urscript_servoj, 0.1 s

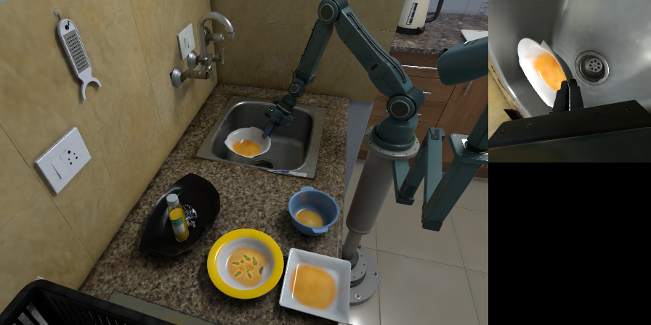R joints 27 49 121 -36 -4 22, 448 -46 812, 45 42 -79, -58 -54 -61, 5. Camera 254 928 1589, 21 -70 -68, -96 -26 -2
servoj([0.4704, 0.8584, 2.1202, -0.6197, -0.0764, 0.3773])
rq_move(244)

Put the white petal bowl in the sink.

servoj([0.4643, 1.0110, 2.0718, -0.6255, -0.1860, 0.3383])
rq_move(254)
